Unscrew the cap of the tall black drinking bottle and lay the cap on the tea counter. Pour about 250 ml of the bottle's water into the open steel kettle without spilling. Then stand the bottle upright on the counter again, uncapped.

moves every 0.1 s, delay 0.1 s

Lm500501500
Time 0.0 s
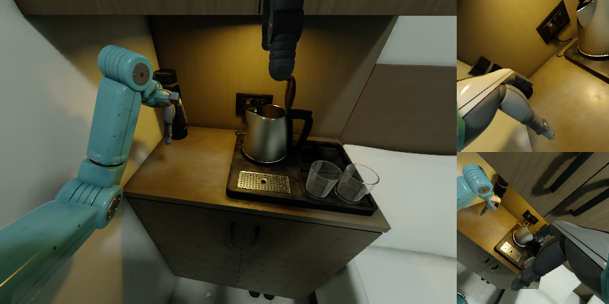C539 R511506294500600500516500599096t515488623i521606624m504606625e576479256 L460570362500600500485500401096t515512623i521394624m504394625e429577302

R501501500500501501500 L500500501501499499500t500496501i500505501m500505500
R502501500500502501500 L501500502502497498500
R503503500500504502500 L502501505504494495500m500505500
R505504499501507504500 L503502508507490493500t500495501i500502501m500501500
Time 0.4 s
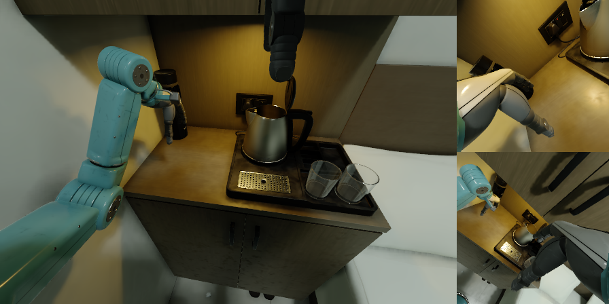C539 R512507294499600500519500598096t515488623i521606624m504606625e577479256 L461570363504600503489503401094t515508624i521399625m504399625e429578302

R506505499501509505500 L502503509509488491500t500499500i500501500m500501500
R507505499501509506500 L501502509510487490500t500499500
R507506499501509506500 L500503509510486490500
R507506499501510505500 L500503509510486490500i500499500
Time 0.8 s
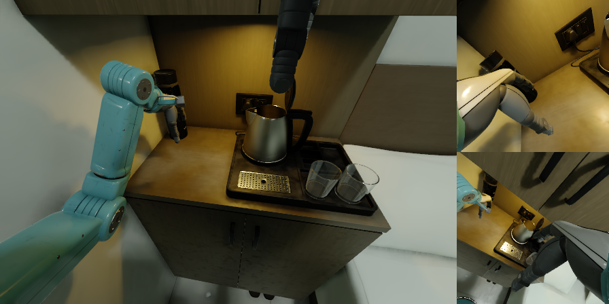C539 R514509294491600502530501595096t515488623i521606624m504606625e580480255 L462571367514598516506515401091t515506624i521401626m504399625e430583299

R506505500501510505500 L499503509510486490500i500499500
R506504500501510505500 L497503509510487490500
R506505500500510506500 L497504509510487490500
R507505499500510506500 L496504509510486490500
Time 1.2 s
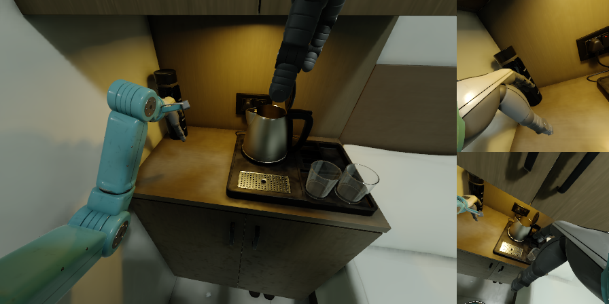C539 R516511294484599505543502590096t515488623i521606624m504606625e583480254 L461572372523591534529527408092t515506624i521400626m504399625e432590294

R507505499500510506500 L496504508511486490500
R506504499501510505500 L495503508511486490500
R506504500500510505500 L496504507510486490500
R506504500500510505500 L497504507510486491500
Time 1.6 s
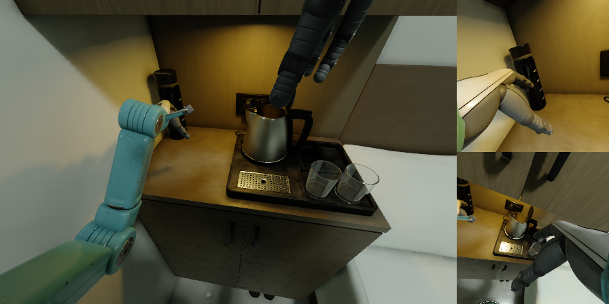C539 R519513294477597509556506583096t515488623i521606624m504606625e585480253 L460573376527581552551534421092t515506624i521400625m504399625e435596289

R506504501500510506500 L500504507510486491500
R506503500500510506500 L501504507510486490500
R506503500500510506500 L501504507510486490500
R506503500500511505500 L502503506510486491500
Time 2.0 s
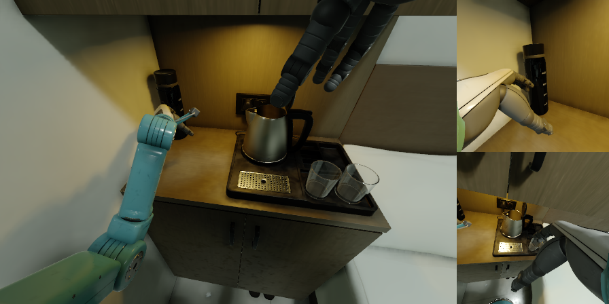C539 R521514294470595512567511574096t515488623i521606624m504606625e588481252 L459574379525568568571535438092t515506624i521400625m504399625e441601284

R505503500499511505500 L504503505509486491500
R505503500499510506500 L506503505509486490500
R505503501499510506500 L506504505509485490500
R506503501499511506500 L506503505509485490500
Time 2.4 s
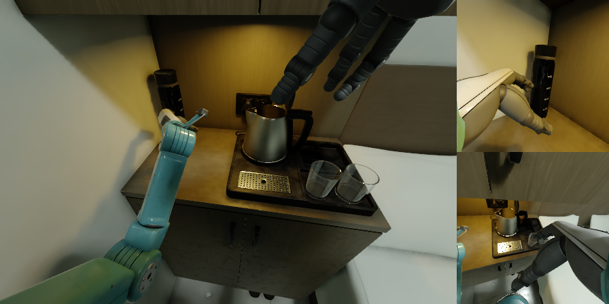C539 R523515294465592517576518562096t515488623i521606624m504606625e589481251 L461575382519555581586531459092t515506624i521400625m504399625e450603281

R505503501499511505500 L503503506509485491500
R505503500499510505500 L499502507510486491500
R505502501499510506500 L494503507510486491500
R505502501499511506500 L490503507509485490500
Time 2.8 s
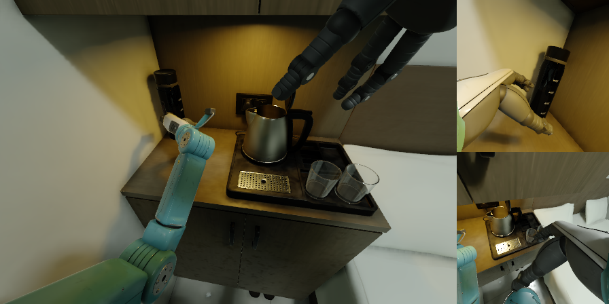C539 R525517295460589521583525550096t515488623i521606624m504606625e590482251 L461575385507541591596523482092t515506624i521400625m504399625e459602280

R505502501499511506500 L486503508509485490500
R505501501499510506500 L482503509509485490500
R504501501499510505500 L479503509509486491500
R504501501499509505500 L478502509508487492500
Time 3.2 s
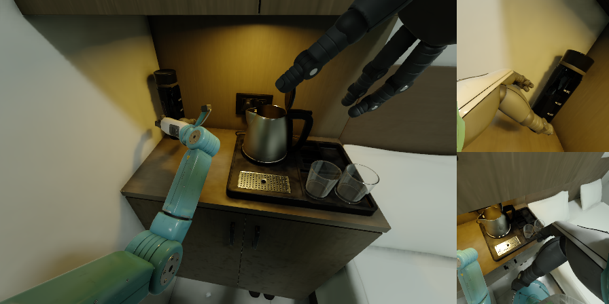C539 R527517295456586527587533536096t515488623i521606624m504606625e592482250 L454576389492529595599509506092t515506624i521400625m504399625e462598283

R503501501499507504500 L480502508506489494500
R502501501499505503500 L485501505504492496500
R501500501499503501500 L492501502502496498500
R500500500 L497500501501499499500
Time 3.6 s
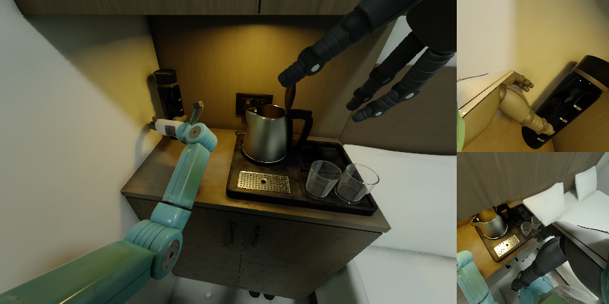C539 R528517296454584530588538527096t515488623i521606624m504606625e593482250 L446576391480522595598501520092t515506624i521400625m504399625e462594287

hold
hold
hold
L501502504
L503505511
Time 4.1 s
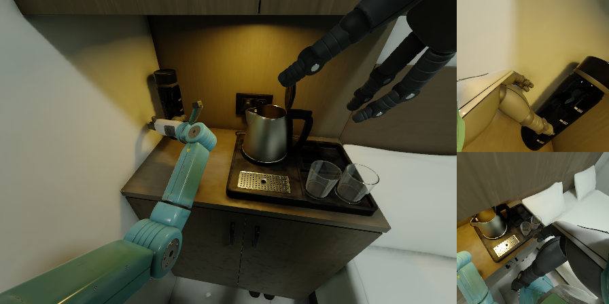C539 R528517296455584530589538526096t515488623i521606624m504606625e593482250 L446576392480522595598500521092t515506624i521400625m504399625e461594287

L503507522
L503510532
L500510534
L498508530
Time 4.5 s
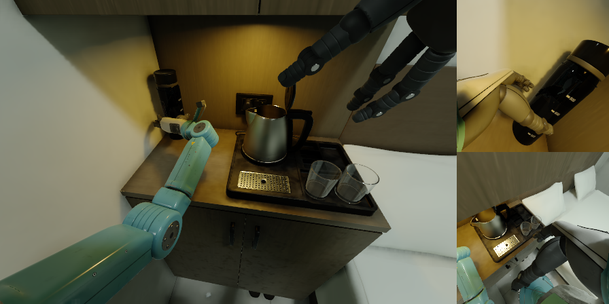C539 R528517296455584530589538527096t515488623i521606624m504606625e593482250 L447580402480522595598500521092t515506624i521400625m504399625e461587293

L496506524
L497505519
L498504513
L499502508
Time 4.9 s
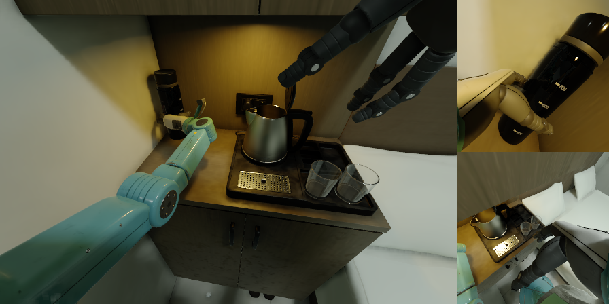C539 R528517296455584530589538527096t515488623i521606624m504606625e593482250 L445582412480522595598500521092t515506624i521399625m504399625e461574302

L500501505
hold
Li500503501
hold
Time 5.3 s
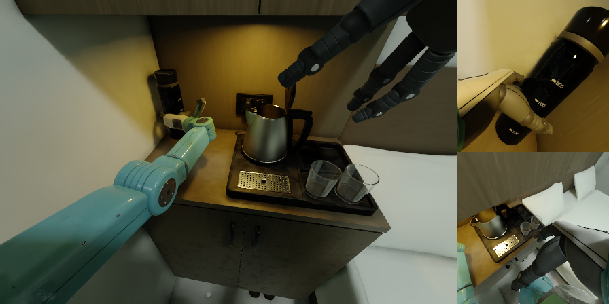C539 R528517296455584530589538527096t515488623i521606624m504606625e593482250 L445583413480522595598500521093t515506624i521398625m504399625e461567305

hold
hold
Li499503500
hold
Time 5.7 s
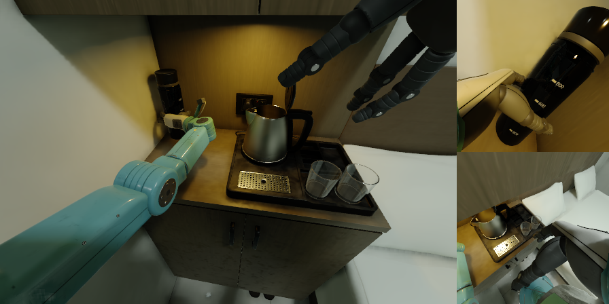C539 R528517296455584530589538527096t515488623i521606624m504606625e593482250 L445583413480522595598500521092t515506624i521399625m504399625e461567305

hold
Rt500503501i500497501m500497500 Lt500496500m500503500
Rt500505501m500498500 L499500501t500494500i500499500m500505500
Rt500518504i500489503m500494501 L498500502499500500500m500505500
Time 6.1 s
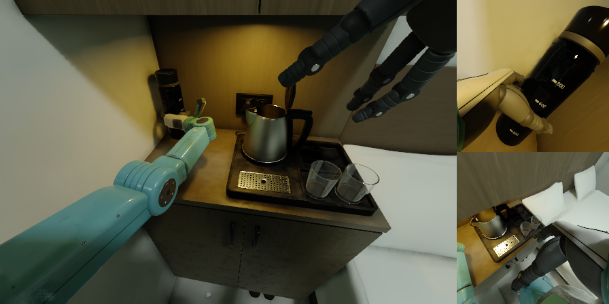C539 R528517296455584530589538527096t515489623i521604625m504605625e593482250 L445583413480522595598500520088t515504624i521401625m504401625e461567305

Rt500504501i500496501m500497500 L498500502t500495500m500505500
Rt500497500i500501500m500499500 Lt500495500m500505500
Rt500492498 Lt500495500m500505500
Lt500499500i500501500m500501500
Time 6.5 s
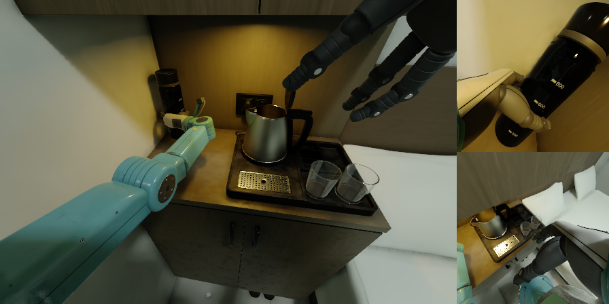C539 R528517296455584530589538527092t515494625i521600626m504602626e593482250 L445583414480523595598500520081t516499624i521400625m504406625e461565306

R500500499499502501500 L501497499t500484500i500511502m500505500
R500500498497506502500 L503494497t501468497i500522502m500511499
R500501496494510502500 L508489492500502500500t503457493i500528501m500515499
R501501495492513503500 L513483486501505502500
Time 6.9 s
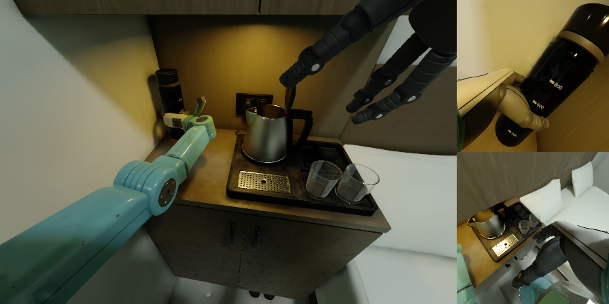C539 R528517295455584530589540520096t515492624i521602625m504603625e592482250 L446582413480524595598500520075t513496624i520406626m504406625e461567305

R502500494491516504500 L520478478503509503500t505457492i500526499m500517498
R503499493491517504500 L527475472503512504500
R503498494492516504500 L533477466504514505500
R504497495493516504500 L535479464504516506500
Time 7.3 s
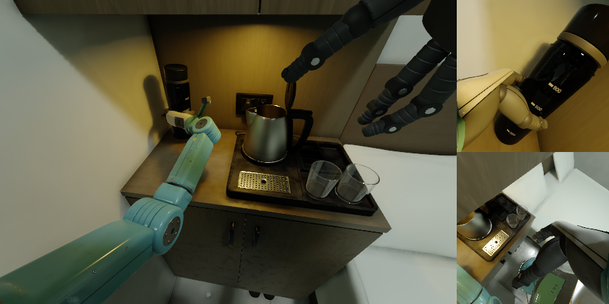C539 R529517293457586529589546494096t515491624i521602625m504603625e589481251 L455575403493521597600504506073t510495624i521408626m503406625e462585294

R504497496495515504500 L537483463504518506500
R504497496496513503500 L536483463505519506500
R504496497496512503500 L537485463505519506500
R505496497496511503500 L536486464504518506500
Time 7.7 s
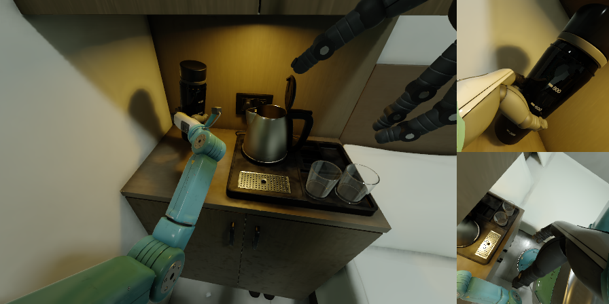C539 R531516292459586531582549473096t515491624i521602625m504603625e589481251 L471569388517517597597513481073t510495624i521408626m503406625e463600280

R505496497497511503500 L536487464504518506500
R505496498497511503500 L536487463504519507500
R505496498497511503500 L536486462505519507500
R506495498498511503500 L536486461505518507500
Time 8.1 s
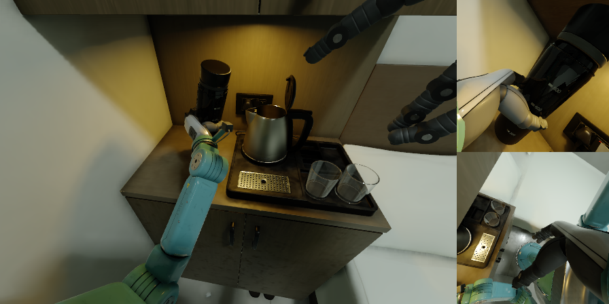C539 R533514291460585534575551457096t515491624i521602625m504603625e589481250 L487565373540515590587524457073t510495624i521408626m503406625e461607269

R506494498498512504500 L536486459504518507500
R506494497498512504500 L535485458504517507500
R506494498498512503500 L533484458504516507500
R507493498498512503500 L532484457504516508500
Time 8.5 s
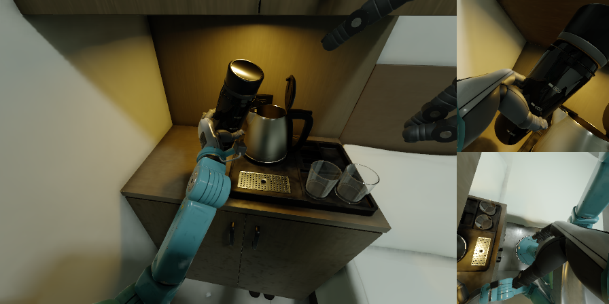C539 R536512291462584538562554442096t515491624i521602625m504603625e591480248 L504560353561516577569536438073t510496624i521408626m503406625e457612261

R508493498498513503500 L531484456504515508500
R508492499499513503500 L530484455504514508500
R508492499499512503500 L529483454504513508500
R508492499499512503500 L527483455504513508500
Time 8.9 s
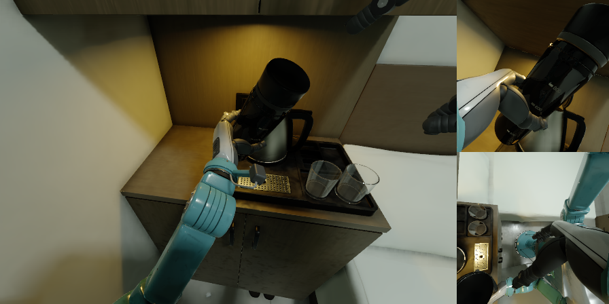C539 R539509290466584542549554432096t515491624i521602625m504603625e592480247 L516555336573520566553546428073t510496624i521408626m503407625e455613259

R508492499500512503500 L524484457504511508500
R507492499500511503500 L521485462504509507500
R505494499500508502500 L515488472503507505500
R503497500500504501500 L508492482502504503500
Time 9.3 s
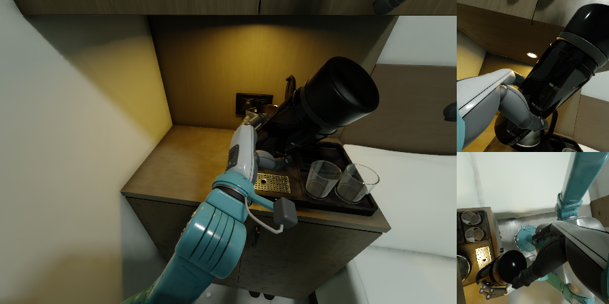C539 R542505290469583547535556425096t515491624i521602625m504603625e593480245 L526549319579524556537555425073t511496624i521409626m503407625e458612259

L503496492501502502500
hold
R500500499500500500500
hold
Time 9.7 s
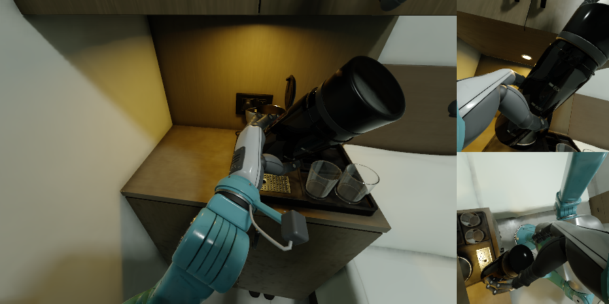C539 R543505291470582548533556424096t515491624i521602625m504603625e594480245 L528548316580525554533556424073t511496624i521409626m503407625e459612259

hold
R499500500501499500500
R499501501501498499500 L499498500499501501500
R498504503502495497500 L499498501498502502500
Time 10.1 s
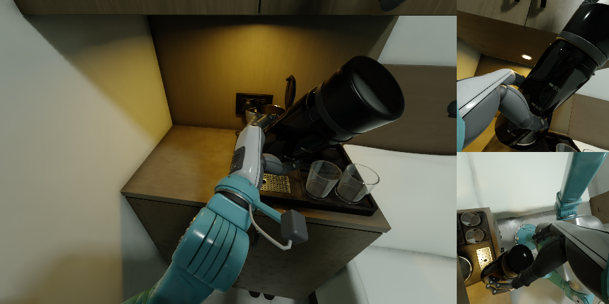C539 R542505291470582548534557425096t515491624i521602625m504603625e594480244 L528548316580526554533556424073t511496624i521409626m503407625e459612259

R496508506503491495500 L498497502497504503500
R493514510504489494500 L498498502497504503500
R491520514505489494500 L498497501497504503500
R491521514504491495500 L499498501497504502500
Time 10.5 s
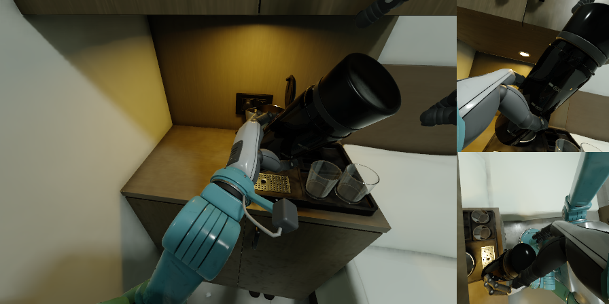C539 R540510294470582548547557432096t515491624i521602625m504603625e592481247 L527548317582531549527554420073t511496624i521409626m503407625e459611262

R493518511502495497500
R495512507 L499498500499501501500
R497507503 L499498499500500501500
R499503501
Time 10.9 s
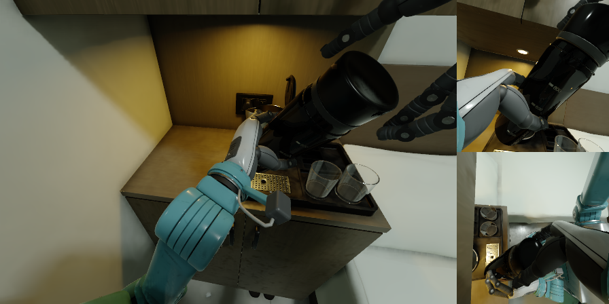C539 R538516298470582548553557437096t515491624i521602625m504603625e591482251 L527548317583533545524552418073t511496624i521409626m503407625e459610265

hold
hold
Rt500501500
R499500499t500506500i500496500m500496500
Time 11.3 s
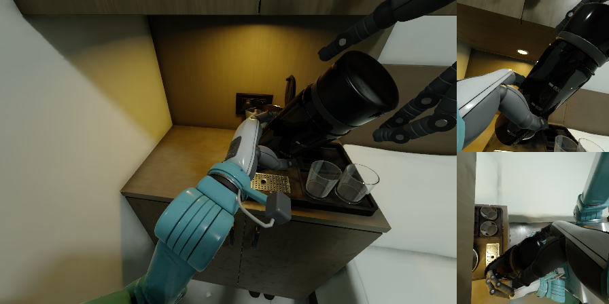C539 R538517299470582548553557437096t515491624i521602625m504603625e591482251 L527548317583533545524552418073t511496624i521409626m503407625e459610265

R498499499500500499500t500506500
R498499499t500506500i500496500m500495500
Rt500506500i500496500m500495500
R499500499502495497500t500506500i500496500m500495500 L500498499500501501500
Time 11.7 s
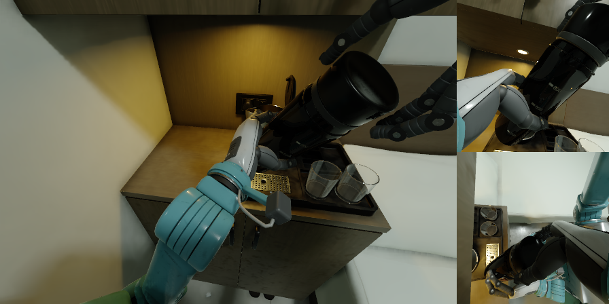C539 R537517299470582548554556437085t515498624i521598626m504598625e590482251 L527548317583533545524552418073t511496624i521409626m503407625e459610265

R500500499505488493500t500506500i500496500m500495500 L500498500499503502500
R500500499508477486500t500506500i500496500m500495500 L499498500498506504500
R500499499512467480500t500506500i500496500m500495500 L499497500497509506500
R499499499514460476500t499501500i500496500m500495500 L499497501496511507500
